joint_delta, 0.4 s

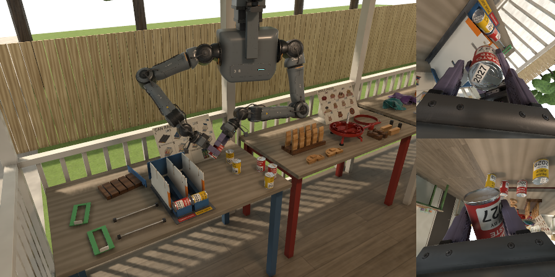R joints 21 76 -64 113 -33 16 3, 307 -232 1072, 6 75 -66, -94 -19 -29, 53. L joints 17 10 -74 106 -8 -56 -30, 293 -210 1101, 34 -64 -69, 74 -27 62, 74. Torso joints 690. Base. Camera 1746 -396 1872, -89 8 -44, 11 99 -4

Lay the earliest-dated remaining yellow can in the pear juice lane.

R506498501484488504494489 L485527499557493461507500 B500500500
